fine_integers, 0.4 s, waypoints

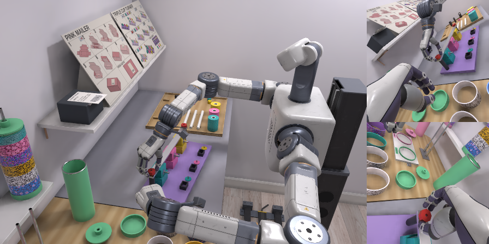R 566 196 126, 0 2 -100, 63 78 2, 32, tips 16 24 124, 24 70 126, 6 71 125, -10 40 66, -22 39 59. L 489 424 172, 17 -29 -94, -47 81 -34, 5, tips 15 -37 124, 24 -57 125, 6 -56 126, -10 -40 66, -22 -39 60. Base. Camera 290 1060 861, 15 -85 -50, -98 -18 1
56617,19638,12586,-10487,-29581,-290,3152,1581,2394,12446,2387,7037,12556,606,7056,12548,-1011,4021,6613,-2153,3890,5925,48939,42437,17207,-7787,29048,-5083,463,1468,-3680,12420,2374,-5674,12536,639,-5610,12569,-968,-4049,6625,-2156,-3919,5993,0,0,0

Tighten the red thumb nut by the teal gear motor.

56707,19546,12690,-9053,-30038,-285,3466,1458,2176,12445,2387,7137,12556,606,7156,12548,-1020,4010,6545,-2138,3887,5898,48947,42420,17216,-7784,29048,-5083,465,1457,-3682,12422,2373,-5681,12536,591,-5627,12548,-974,-4076,6631,-2143,-3925,5995,2,-9,0
